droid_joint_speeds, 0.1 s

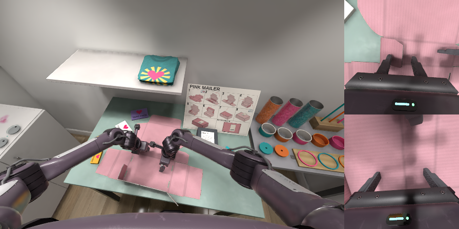R joints 41 3 -77 49 -49 -31 35, 441 56 16, 4 20 -98, 98 -20 0, 110. L joints 32 38 -65 77 -40 -32 86, 497 177 48, 28 -14 -95, -20 -98 8, 50. Torso joints 929. Base. Camera 127 1 834, 62 2 -78, 2 -100 0

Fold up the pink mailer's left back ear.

[0.00, 0.00, 0.00, -0.01, 0.00, 0.00, 0.00, 0.00, 0.06, 0.35, 0.21, 0.23, -0.33, 0.14, 0.08, 0.55, 0.000, 0.000, 0.000, 0.00]
